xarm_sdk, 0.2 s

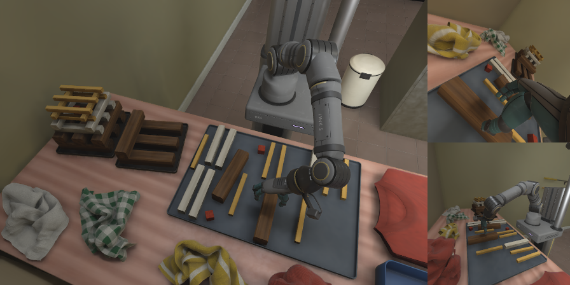R 552 74 83, 0 0 -100, 1 -100 0, 52, tips 13 7 105, 18 72 106, 3 72 106. Base. Camera 904 56 790, -56 -23 -80, -34 94 -3
arm.set_servo_cartesian([552.2, 74.4, 83.1, 179.7, 0.0, 0.3])
arm.set_gripper_position(551)
arm.move_thumb(12.9, 6.8, 104.7)
arm.move_index(17.7, 71.8, 105.6)
arm.move_middle(3.4, 71.6, 105.5)
base.move(0.0, 0.0, 0.0)

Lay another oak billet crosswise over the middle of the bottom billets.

arm.set_servo_cartesian([553.1, 78.6, 80.5, 179.9, -0.1, 0.3])
arm.set_gripper_position(553)
arm.move_thumb(13.1, 6.9, 104.7)
arm.move_index(17.6, 71.4, 105.6)
arm.move_middle(3.4, 70.9, 105.5)
base.move(-0.1, -0.1, 0.0)
